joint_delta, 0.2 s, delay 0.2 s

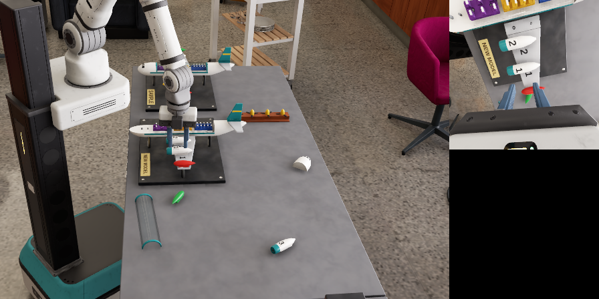R joints 84 33 121 0 26 48, 107 -443 139, 0 0 -100, 73 -68 0, 37. Torso joints 592. Base. Camera -778 -1566 1073, 58 60 -55, 74 -67 5

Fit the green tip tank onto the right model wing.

R568624361492511660500 B500500500
